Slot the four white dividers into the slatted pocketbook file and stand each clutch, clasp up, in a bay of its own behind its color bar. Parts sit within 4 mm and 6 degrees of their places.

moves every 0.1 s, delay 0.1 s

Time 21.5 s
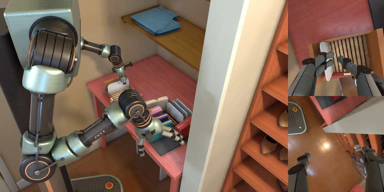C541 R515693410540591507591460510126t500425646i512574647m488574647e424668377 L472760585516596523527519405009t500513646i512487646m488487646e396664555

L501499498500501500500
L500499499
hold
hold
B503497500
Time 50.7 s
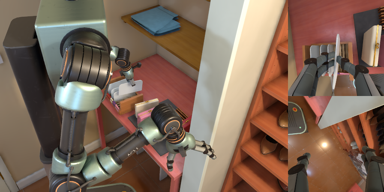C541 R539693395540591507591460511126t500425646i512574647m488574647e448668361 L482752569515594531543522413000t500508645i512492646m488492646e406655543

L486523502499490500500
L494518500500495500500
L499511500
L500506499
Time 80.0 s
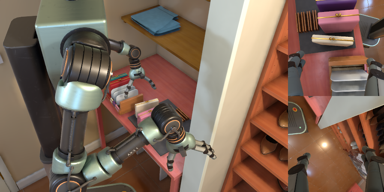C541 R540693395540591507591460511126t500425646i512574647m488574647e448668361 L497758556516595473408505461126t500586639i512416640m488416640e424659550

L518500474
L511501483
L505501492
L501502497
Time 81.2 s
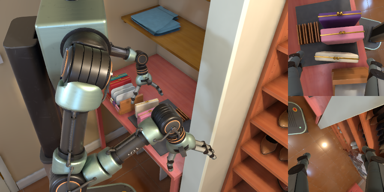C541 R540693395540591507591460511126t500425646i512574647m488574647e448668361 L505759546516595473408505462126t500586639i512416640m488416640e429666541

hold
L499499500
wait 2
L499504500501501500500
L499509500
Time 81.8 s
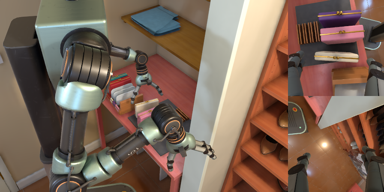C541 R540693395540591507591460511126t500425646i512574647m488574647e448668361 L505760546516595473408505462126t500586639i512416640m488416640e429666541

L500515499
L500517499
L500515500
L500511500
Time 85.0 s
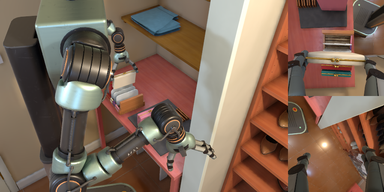C541 R540693395540591507591460511126t500425646i512574647m488574647e448668361 L472741577510599489413504452126t500575645i512423645m488422645e414624574

L499509499
L499506499
L500502499
hold
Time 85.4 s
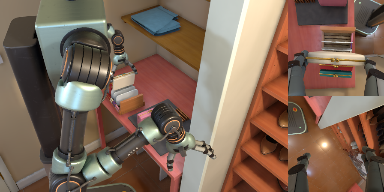C541 R539693395540591507591460511126t500425646i512574647m488574647e448668361 L471746578510599490413504451126t500575645i512423645m488422645e412631570

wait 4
L500498499
hold
L500498499
hold
hold
L499500498501500499500
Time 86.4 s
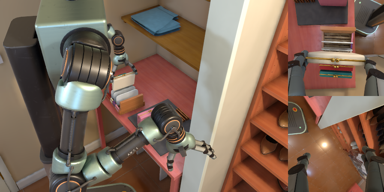C541 R540693395540591507591460511126t500425646i512574647m488574647e448668361 L471746577510599490413504451126t500575645i512423645m488422645e412631570

L498501498
L498502498
L499503498500500499500
L500502497
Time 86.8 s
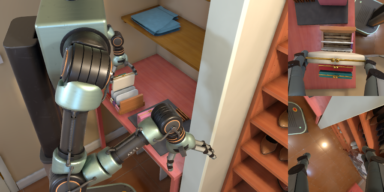C541 R540693395540591507591460511126t500425646i512574647m488574647e448668361 L471747577511599491413505451126t500575645i512423645m488422645e411632569

L501501497
L501502499499500499500
L498504502497500498500
L495509506493500497500
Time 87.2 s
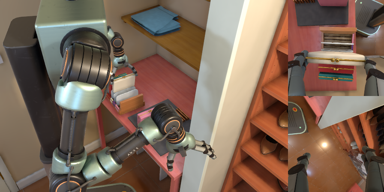C541 R540693395540591507591460511126t500425646i512574647m488574647e448668361 L471748577512599489413506451126t500575645i512423645m488422645e411634568

L494514510490500495500
L495521509490500494500
L497525506493500496500
L499525501497500498500
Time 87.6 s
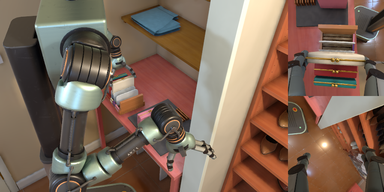C541 R539693395540591507591460511126t500425646i512574647m488574647e448668361 L469756580519595477413505450126t500575645i512423645m488422645e412640564

L500521499
L499514498
L499506499
L499501500
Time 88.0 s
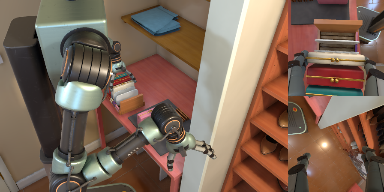C541 R540693395540591507591460511126t500425646i512574647m488574647e448668361 L469764580520595475413506450126t500575645i512423645m488422645e417650558

hold
hold
L500499499500500500500t500479506i500518506m500520506
L500500499t500493503i500506503m500507503
Lt500501500i500499500m500499500
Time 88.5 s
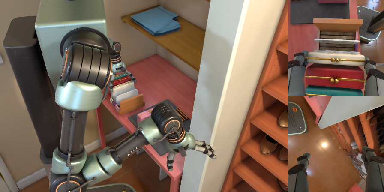C541 R540693395540591507591460511126t500425646i512574647m488574647e448668361 L469764580520595476413505450126t500575645i512423645m488422645e418650558

Lt500502500i500498499m500498499
Lt500502499i500497498m500497498
L499499500t500502498i500496497m500497497
L499493500t500508494i500493494m500493494
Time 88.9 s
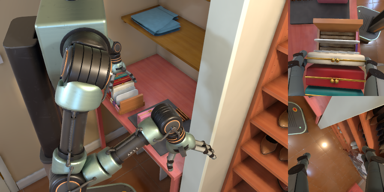C541 R540693395540591507591460511126t500425646i512574647m488574647e448668361 L469764580520595475413505450126t500579643i512420644m488419643e418651558

L500487498t500508495i500496497m500495496
L506488490t500505498i500498499m500498500
L513492480t500501500m500501501
L521496467
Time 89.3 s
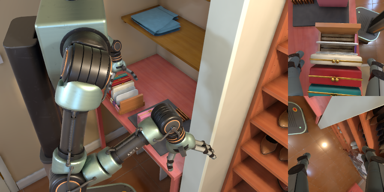C541 R539693395540591507591460511126t500425646i512574647m488574647e448668361 L471761578520595476413506450126t500586639i512415640m488414639e416648559

L528497457500501500500
L532498453
L534498450
L533498451
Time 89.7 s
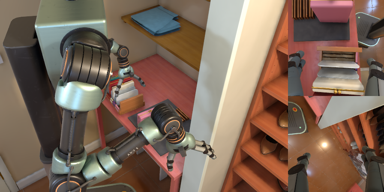C541 R540693395540591507591460511126t500425646i512574647m488574647e448668361 L483760561520595476413505451126t500586639i512416641m488416640e415652554

L532498451
L532498452500501500500
L532498451
L532498452
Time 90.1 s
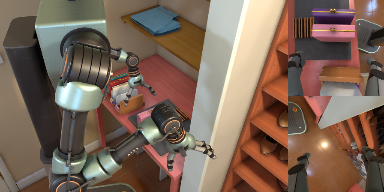C541 R540693395540591507591460511126t500425646i512574647m488574647e448668361 L498760541520595476413506452126t500586639i512416641m488416640e419663541

L531498452
L531497453500501500500
L528498457
L521499469
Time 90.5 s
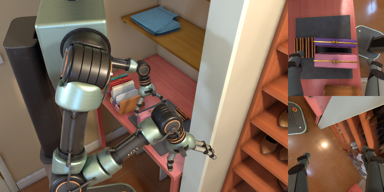C541 R540693395540591507591460511126t500425646i512574647m488574647e448668361 L512759522519595476412506452126t500586639i512416641m488416640e427671524

L513499479
L506500490
L501502496
L499502500
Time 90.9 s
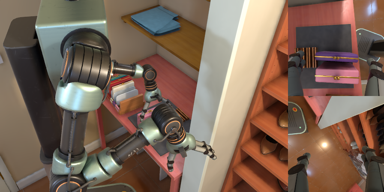C541 R540693395540591507591460511126t500425646i512574647m488574647e448668361 L517759514519595476412505452126t500586639i512416641m488416640e433674515

hold
hold
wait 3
L499500501
hold
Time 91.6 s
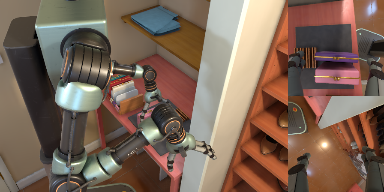C541 R540693395540591507591460511126t500425646i512574647m488574647e448668361 L517759514519595475412505452126t500586639i512416641m488416640e433674515

hold
L499499500
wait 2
L499504500
L499509501
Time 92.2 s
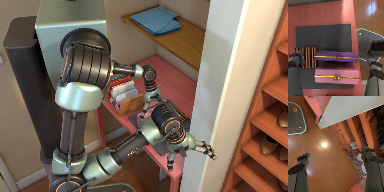C541 R540693395540591507591460511126t500425646i512574647m488574647e448668361 L517760515519595475412505452126t500586639i512416641m488416640e433674515

L500514500499500500500
L500517500
L500515500
L499510500
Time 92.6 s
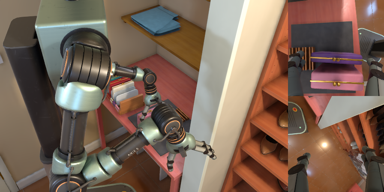C541 R540693395540591507591460511126t500425646i512574647m488574647e448668361 L517766515519595474412505452126t500586639i512416641m488416640e436675515

L500506500
L499504500t500495503i500505503m500503502
Lt500487506i500513506m500511506
L499501500
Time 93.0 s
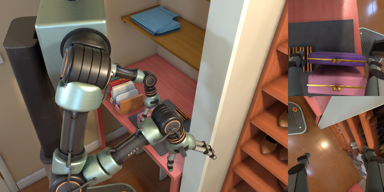C541 R540693395540591507591460511126t500425646i512574647m488574647e448668361 L517769515519595475412505452126t500583641i512418642m488417641e438675515

Lt500491504i500510504m500510505
L499500500t500501500i500500501m500499500
Lt500490504i500508503m500507503
Lt500479506i500517505m500516505
Lt500475507i500520506m500520506
Lt500472507i500524507m500524507
Li500524507m500523507
L499499500
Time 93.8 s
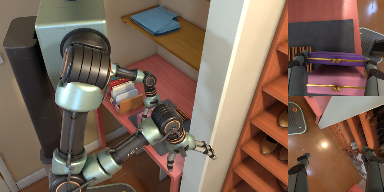C541 R540693395540591507591460511126t500425646i512574647m488574647e448668361 L517769515519595475412505452126t500576644i512424645m488423645e438675515

L499493500
L500483500
L499466501
L497452503501500500500
L492447506502500501500
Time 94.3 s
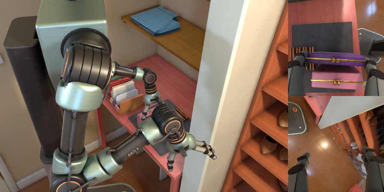C541 R540693395540591507591460511126t500425646i512574647m488574647e448668361 L517762515519595475412505452126t500575644i512424645m488423644e434674516

L487450511502500501500
L479461520502500502500
L473474530502500502500
L468486539502499501500
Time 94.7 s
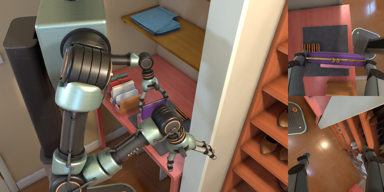C541 R540693395540591507591460511126t500425646i512574647m488574647e448668361 L511742520517596478412505452126t500575644i512424645m488423644e424671523

L466493545502499501500
L465498548503500502500
L467498549503500502500
L469498548504499502500
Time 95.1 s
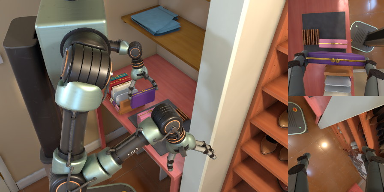C541 R540693395540591507591460511126t500425646i512574647m488574647e448668361 L497739537515597481412504452126t500575644i512424645m488423644e413657545

L470497548504499502500
L470499549504500503500
L471502549504500503500
L475505541503500502500
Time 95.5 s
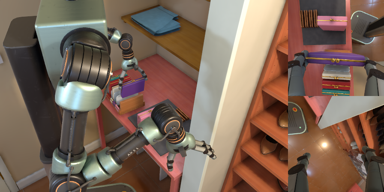C541 R540693395540591507591459511126t500425646i512574647m488574647e448668361 L484738557512598486413504451126t500575644i512424645m488423644e411637565

L481507530502500501500
L489511517
L496514505501499500500
L499512498
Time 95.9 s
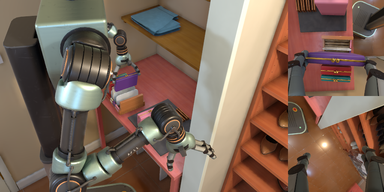C541 R540693395540591507591460511126t500425646i512574647m488574647e448668361 L476742571510599489413503452126t500575644i512424645m488423644e412630570

L499506498
L500501499t500474507i500526507m500524507
hold
hold
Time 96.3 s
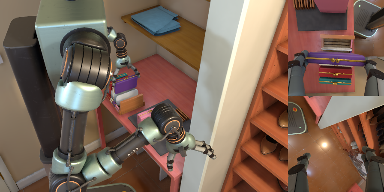C541 R540693395540591507591460511126t500425646i512574647m488574647e448668361 L475746570510599489413504451126t500575644i512424645m488423644e411635566

hold
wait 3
L500498498
hold
hold
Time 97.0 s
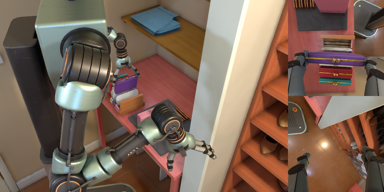C541 R540693395540591507591460511126t500425646i512574647m488574647e448668361 L476746570510599489413504451126t500576644i512424645m488423645e411636566

hold
L499502498
L499505497501500499500
L500504496
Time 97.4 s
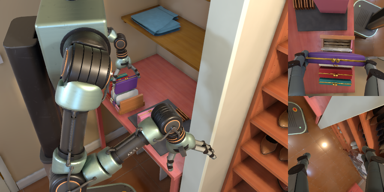C541 R540693395540591507591460511126t500425646i512574647m488574647e448668361 L476747570510599489413504451126t500576644i512424645m488423645e411636566

L501501497500500499500
L500501499499500499500
L498504502497500498500
L496509506492500496500
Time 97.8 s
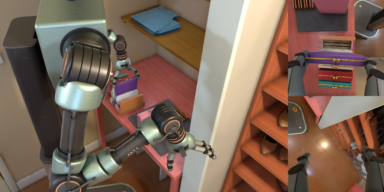C541 R540693395540591507591460511126t500425646i512574647m488574647e448668361 L476748569512599489413505451126t500576644i512424645m488423645e410638564

L495514510489500494500
L495521510490500495500
L496526506493500496500
L498525502
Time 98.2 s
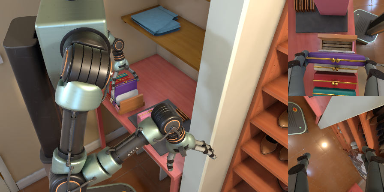C541 R539693395540591507591460511126t500425646i512574647m488574647e448668361 L474756573519595476414504450126t500576644i512424645m488423645e412643562

L499521499
L500513499
L500506499
L499501499
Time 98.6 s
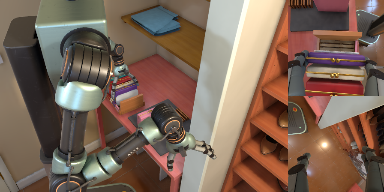C541 R540693395540591507591460511126t500425646i512574647m488574647e448668361 L474764573520594474414505450126t500576644i512424645m488423645e417652556

hold
hold
hold
L500499500
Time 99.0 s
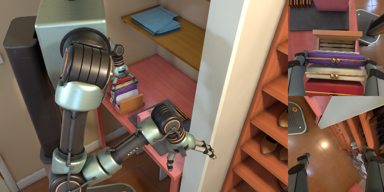C541 R540693395540591507591460511126t500425646i512574647m488574647e448668361 L474764573520595474414505450126t500576644i512424645m488423645e417652555

Lt500480506i500519506m500517506
L500500500t500494502i500506502m500506502
Lt500501500i500499500m500499500
Lt500502500i500498499m500498499
Lt500502499i500497498m500497498
Lt500503498i500496497m500496497
L500499499t500508495i500492495m500492494
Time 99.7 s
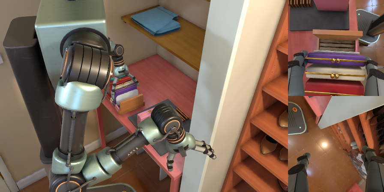C541 R540693395540591507591460511126t500425646i512574647m488574647e448668361 L474764573520595474414505450126t500580643i512421644m488420643e417652555

L500493499t500507496i500495497m500494496
L500487497t500504498m500498499
L506488490m500501501
L514493480t500499500
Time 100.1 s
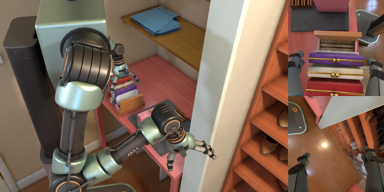C541 R540693395540591507591460511126t500425646i512574647m488574647e448668361 L474762572520595474414505450126t500587639i512416640m488414639e415650557

L523496467m500501501
L529497458t500499500
L534497452
L534497451
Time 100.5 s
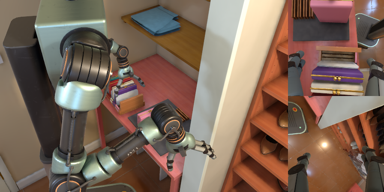C541 R539693395540591507591460511126t500425646i512574647m488574647e448668361 L483760561520595474413505450126t500585639i512416640m488415640e415653553

L534497452501501500500
L533497452
L532497455
L530498458
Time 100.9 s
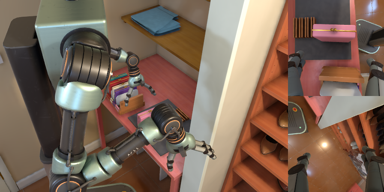C541 R540693395540591507591460511126t500425646i512574647m488574647e448668361 L498759541520595475413505451126t500585639i512416640m488416640e420664539

L523498467
L515498478
L506500490
L502502496500500500500
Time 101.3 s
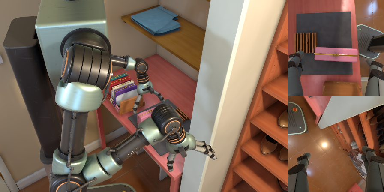C541 R540693395540591507591460511126t500425646i512574647m488574647e448668361 L508759528519595475413505451126t500585639i512416640m488416640e426670528

hold
hold
hold
hold
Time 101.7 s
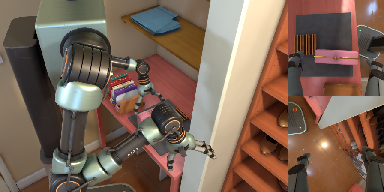C541 R540693395540591507591460511126t500425646i512574647m488574647e448668361 L509759527519595475413505451126t500585639i512416640m488416640e427671526

hold
L499500501
hold
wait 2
L500504500
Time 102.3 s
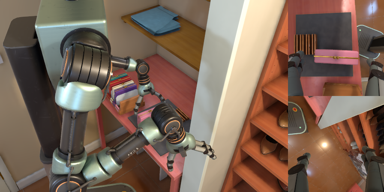C541 R540693395540591507591460511126t500425646i512574647m488574647e448668361 L509760527519595475413505451126t500585639i512416640m488416640e427671527

L500509501
L500515500
L500517500
L500515500
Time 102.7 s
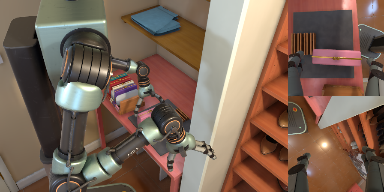C541 R540693395540591507591460511126t500425646i512574647m488574647e448668361 L509764527519595475413505451126t500585639i512416640m488416640e429671526

L499511500
L499506500
L499503500t500498502i500504503m500504503
L499502500t500490506i500512506m500512506
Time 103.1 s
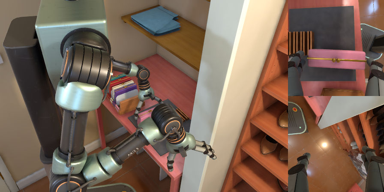C541 R540693395540591507591460511126t500425646i512574647m488574647e448668361 L509769528519595475413505451126t500585639i512416640m488416640e431672525

Lt500489506i500512506m500513506
Lt500489505i500511504m500511504
Lt500498500i500501500m500501500
Lt500488504i500508503m500509503
